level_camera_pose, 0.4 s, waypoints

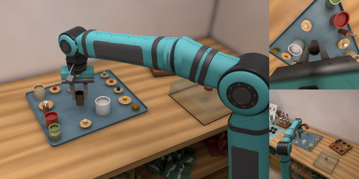R -175 655 843, 0 100 0, -99 0 -13, 32. Base. Camera 748, 3 59 81, 100 -4 0
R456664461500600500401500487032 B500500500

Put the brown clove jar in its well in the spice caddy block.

R489655489500600500401500487000
